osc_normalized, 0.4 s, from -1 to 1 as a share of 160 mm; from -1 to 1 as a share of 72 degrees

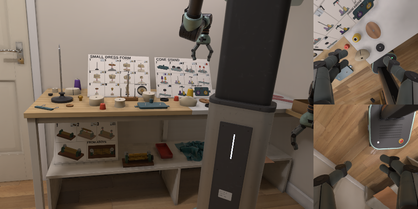R 112 -246 767, 0 0 -100, 0 100 0, 59, tips 0 -39 145, 12 38 146, -12 38 146. L 541 357 1049, 0 0 -100, -1 -100 0, 75, tips 0 47 146, 12 -45 147, -12 -45 147. Base. Camera -933 -92 1151, 86 44 -27, 47 -88 6

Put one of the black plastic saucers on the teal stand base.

[0.000, 0.000, 0.000, 0.000, 0.000, 0.000, 0.05, 0.000, 0.000, 0.000, 0.000, 0.000, 0.000, 0.000, 0.000, 0.000, -0.083, -0.170, -0.354, -0.002, -0.001, -0.065, -0.19, 0.000, 0.000, 0.000, 0.000, 0.000, 0.000, 0.000, 0.000, 0.000, 0.000, 0.000, 0.000]
